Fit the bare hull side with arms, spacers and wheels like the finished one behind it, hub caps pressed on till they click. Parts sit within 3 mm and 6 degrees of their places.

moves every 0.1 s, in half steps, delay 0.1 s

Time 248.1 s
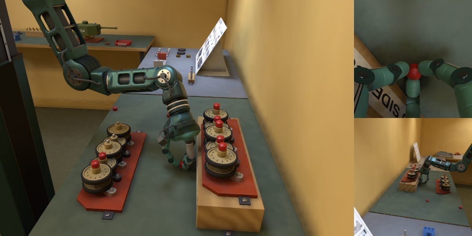C527 R506616414506600499456503590014t500486652i514508652m487507652e432562448

R500484500
R500484500
hold
hold
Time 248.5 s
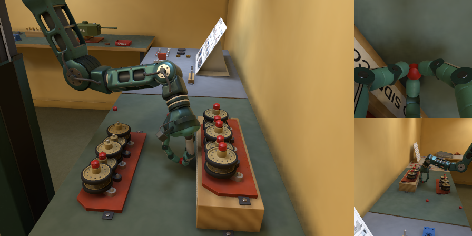C527 R506613414506600499456503590014t500486652i514508652m487507652e432562448

hold
R491496501
R480492501500502500500
R466486500500506500500
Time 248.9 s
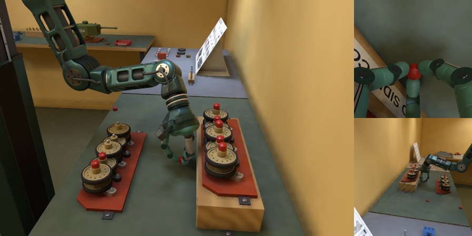C527 R504612414506600499456503590014t500486652i514508652m487507652e430562448

R452480502500508500500
R437474502501510503500
R424468504502514505500
R416466503502520505500
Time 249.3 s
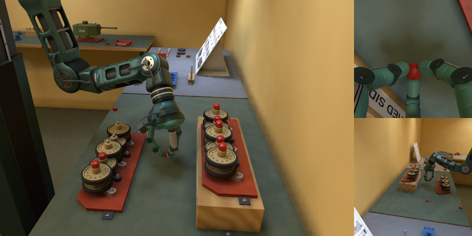C527 R491606414505600499464502593014t500486652i514508652m487507652e421565450

R414466502502526505500
R414466502502532507500
R414464502502536507500
R416466503502536505500
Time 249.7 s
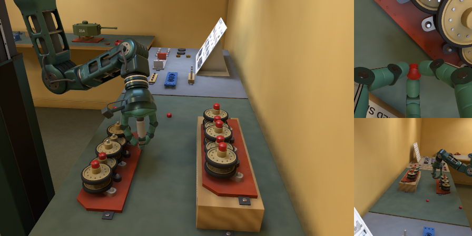C527 R472598415502600500486500599014t500486652i514508652m487507652e411567453

R420468502502532501500
R431472502497524497500
R444478503496514494500
R461486502495506496500
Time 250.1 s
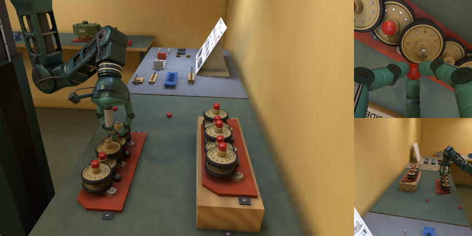C527 R457592416504600498504501600014t500486652i514508652m487507652e402568456

R478492501496504499500
R491496501498502499500
hold
hold
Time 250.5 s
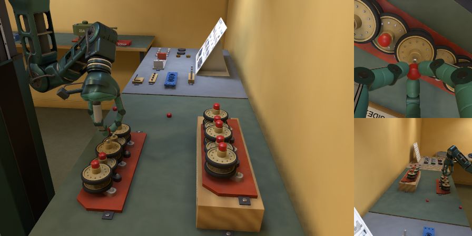C527 R453591416506600496506503600014t500486652i514508652m487507652e399568457

R501508498
R499516497
R500520500
R500518500
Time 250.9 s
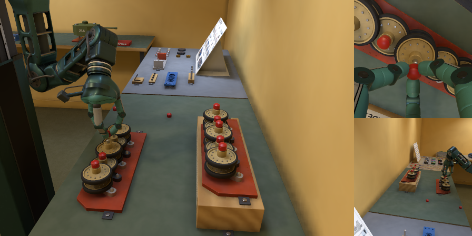C527 R453594416505600497506503600014t500486652i514508652m487507652e398568458

R500516500
R500514500
R500514500
R500514500
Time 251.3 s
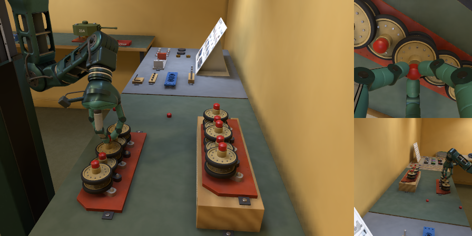C527 R453597416505600497506503600014t500486652i514508652m487507652e396568459

hold
R500502500
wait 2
Rt500505498i493496497m507496497
Rt500499500i499500500m501500500
Ri501500500m499500500
Rt500499500i501501500m499501500
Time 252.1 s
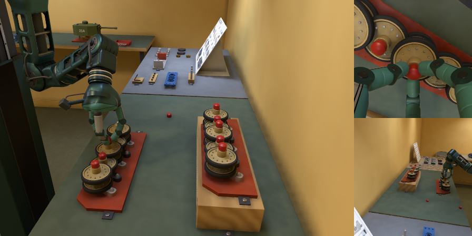C527 R453598416505600496506503600016t500484652i515509652m486508653e396568459

Rt500498500i502501500m498501500
Rt500497500i502501500m498501500
Ri502501500m498501500
Rt500498500m497502500
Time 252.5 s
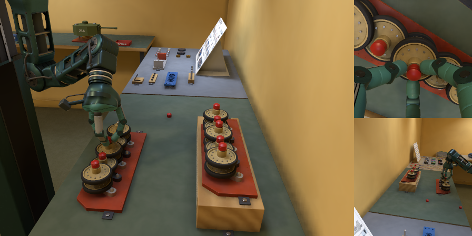C527 R453598416505600497506503600022t500481652i517510652m484509653e396568459

hold
Rt500499500
R501494498503500503500t500499500
R501482498505500508500
R500482500507500511500t500505500i496498500m505497500
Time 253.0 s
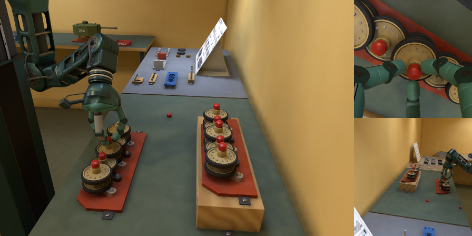C527 R453597416502600498506501600025t500480652i518510652m482511653e398568458

Rt500505500
Rt500505500i496497500m505497500
Rt500505500i495497500m505497499
Rt500505500m505497499
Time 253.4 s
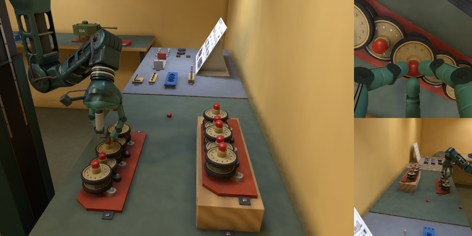C527 R453596416500600500506500600013t500486652i513508653m487507653e401568457

Rt500505500i495497500m505497500
Rt500505500i495497500m504498500
Rt500499500i497498500m499500500
R500506500t500505497i492496495m508496495
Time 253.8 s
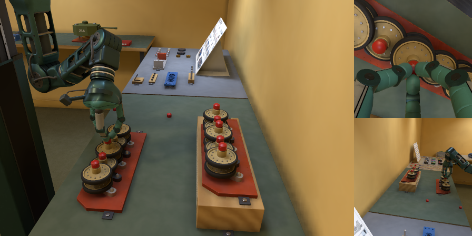C527 R453595416500600500506500600005t500490653i510506654m490506653e401568457

R500512500
R500516500
R500522500t500504498
R500526500
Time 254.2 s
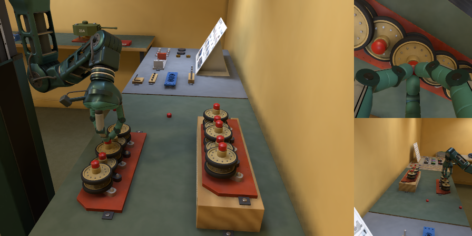C527 R453596416500600500506500600005t500491651i510506652m490506652e400568457

R500530500
R500534500
hold
hold
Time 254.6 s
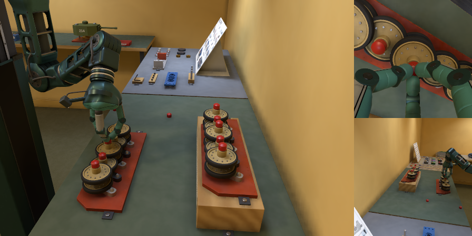C527 R453597416501600499506501600005t500491651i510506651m490506651e400568457

hold
R500516500t500502500i496498499m504498499
R500500500t500500501i499500500m501500500
R500498500t500499500i501501500m499500500
Rt500498500i502501500m498501500
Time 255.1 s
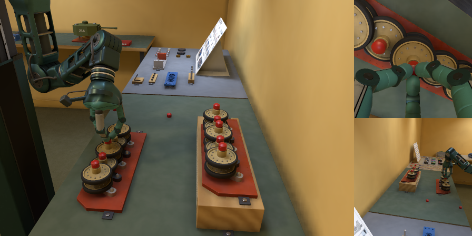C527 R453596416500600500506500600006t500490652i511506652m490506652e400568457

Rt500497500i502501500m497502500
R497502501t500497500i503502500m497502500
R500510500t500491500i506503500m494503500
R501518498t500500501i498499501m501499501
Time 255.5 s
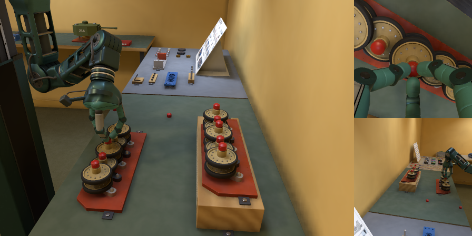C527 R453597416500600500506500600014t500486651i514508652m486508652e400568457

R500514500t500498501i497498501m499501501
R500506500t500499500i499499500m499500500
Rt500503498i496497497m505497497
Rt500507497i491495494m510494495
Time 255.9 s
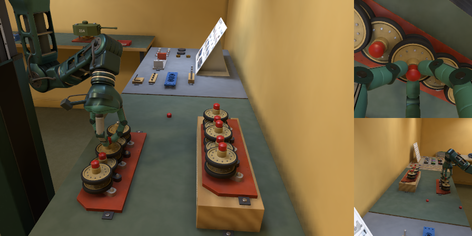C527 R453599416500600500506500600017t500483652i514508653m485509652e399568457

Rt500504498i495497496m506496497
Rt500504498i494496497m507496497
Rt500506498i492495496m508496496
Rm508495496
Rt500506497
R500498500
R500496500t500506497
R500494500
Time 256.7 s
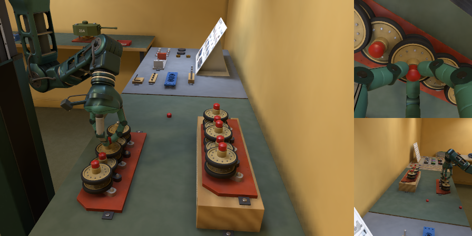C527 R453599416500600500506500600015t500485652i513508652m486508652e399568457

hold
hold
hold
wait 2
R500496500
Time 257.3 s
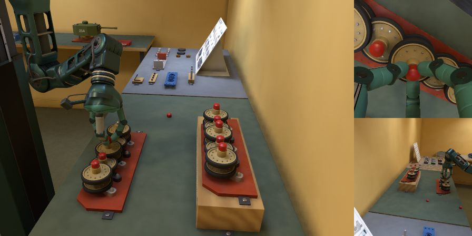C527 R453598416500600500506500600015t500485652i513508652m486508652e399568457

hold
hold
hold
R500500500t500503499i496497498m505498498
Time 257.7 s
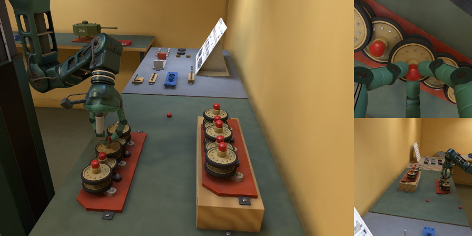C527 R453598416500600500506500600015t500485652i514508652m486508652e399568457

R500504500t500501500i499500500m501500500
R500504500t500499500i501500500m499500500
Rt500498500i501501500m499501500
Rt500498499i502501499m498501499
Rt500497500i502501500m498501500
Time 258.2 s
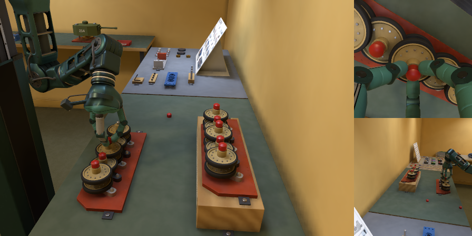C527 R453599416500600500506500600019t500483652i515509652m485509652e399568457

Rt500498500i502501500m498501500
Rt500498500i502501500m498501500
Rt500498500i502501500m498501500
hold
R500492500
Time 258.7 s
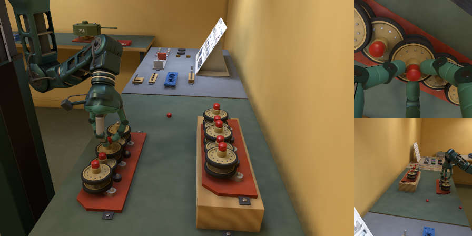C527 R453599416500600500506500600025t500479652i518510652m482510652e399568457

R500482500
R500470500
R500460500
R500468500
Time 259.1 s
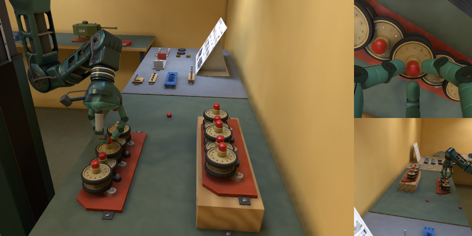C527 R453594416500600500506500600026t500479652i518511652m482511652e402568456

R500484500
R500494500
hold
hold
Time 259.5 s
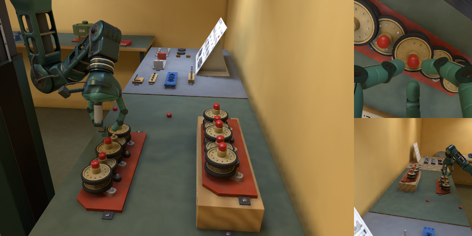C527 R453590416500600500506500600026t500479652i518511652m482511652e403568455

hold
hold
hold
R500502500
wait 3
B496500500
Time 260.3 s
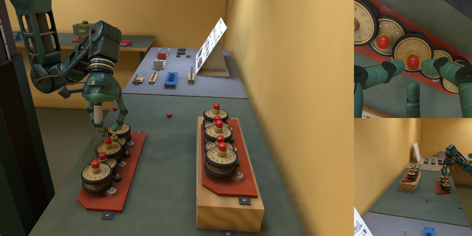C527 R453591416500600500506500600026t500479652i518511652m482511652e403568456

B484500500
B471500500
B467500500
B474500500
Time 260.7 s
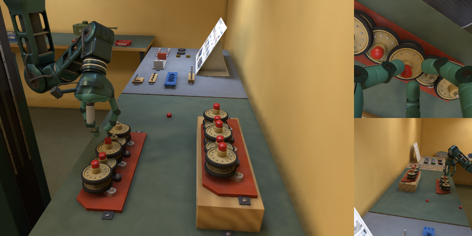C527 R443591417499600500506500600026t500479652i518511652m482511652e393568456

B488500499
hold
hold
hold
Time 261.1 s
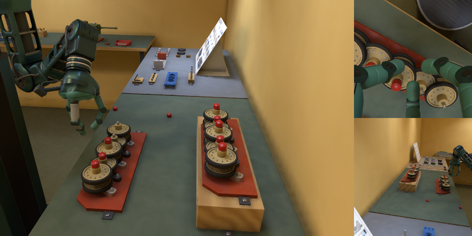C527 R441591417500600500506500600026t500479652i518511652m482511652e390568457

hold
hold
hold
hold
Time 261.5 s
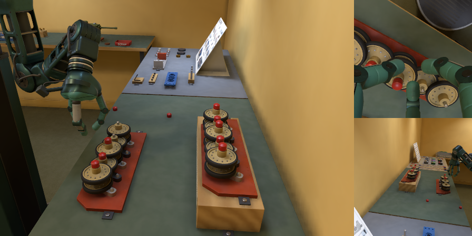C527 R439590417500600500506500600026t500479652i518511652m482511652e390568457

hold
hold
R505498510500496500500
R512498524500492500500t500498500i502501500m498501500
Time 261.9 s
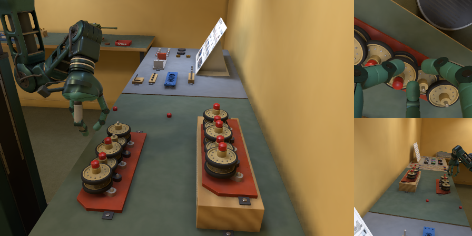C527 R441591418500600500505500600026t500479652i518511652m482511652e390568457

R531500548499486497500
R547502569498480495500
R555502582498478495500
R559500588498476493500
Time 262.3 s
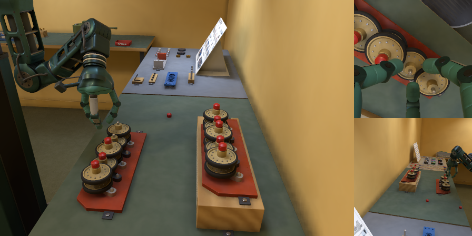C527 R450591431502600498491502600030t500477652i520512652m480512652e391568457

R560500591500476494500
R560500591502480494500
R561500589504482495500
R563500589503484497500
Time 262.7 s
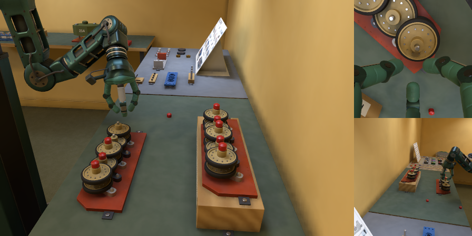C527 R463591451507600499475503597030t500477652i520512652m480512652e399567459

R563500589503488499500
R561502589503490499500
R561510589504492500500
R560522586
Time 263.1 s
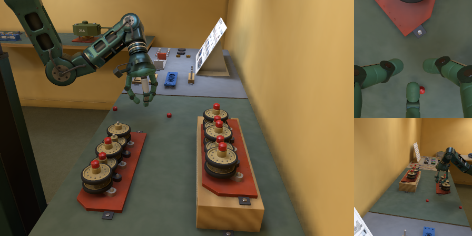C527 R477592471507600501467502595030t500477652i520512652m480512652e412564467

R555540580502498501500
R551554575501498503500
R548562571500500504500
R546562566500500506500
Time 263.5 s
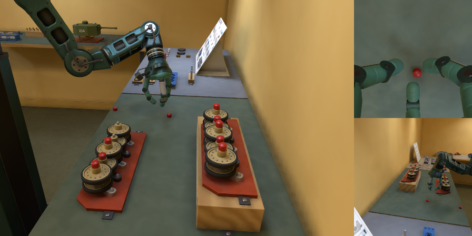C527 R489603488504600501467501594030t500477652i520512652m480512652e423558475

R534550551500500506500
R522532532500502506500
R510516514
R503504503
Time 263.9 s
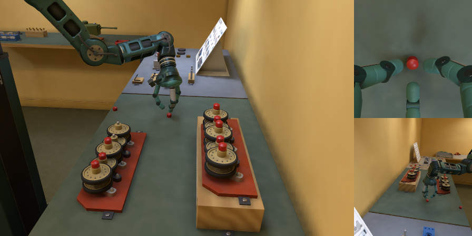C527 R494611496499600500467500595030t500477652i520512652m480512652e431553481

hold
hold
hold
hold
R501512498
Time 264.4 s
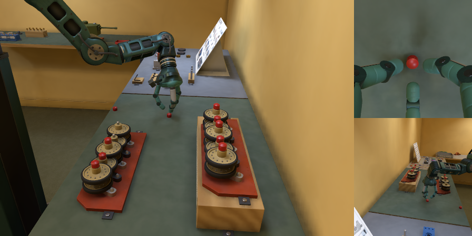C527 R494611496500600500467500595030t500477652i520512652m480512652e431553481

R501524498
R501530498
R500530500t500502500i498499500m502499500
R502522501t500504500i496498500m504498500
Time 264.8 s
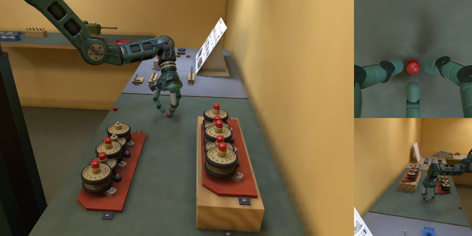C527 R494616496500600500467500595030t500477652i520512652m480512652e431552481

R502512501
R500504500t500504500i496498500m504498500
Rt500504500i496498500m504498500
Ri496498500m504498500
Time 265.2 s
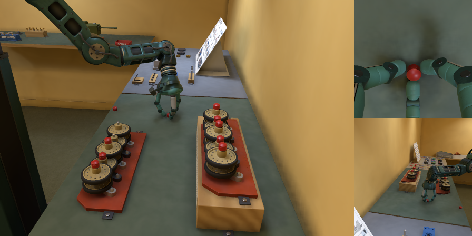C527 R494618496500600500467500595020t500482652i516509652m484509652e431552481

Rt500504500i496498500m504498500
Rt500500501i499500500m501500500
R500500500t500503499i494497497m506497497
R498488495t500507496i489494494m511494494
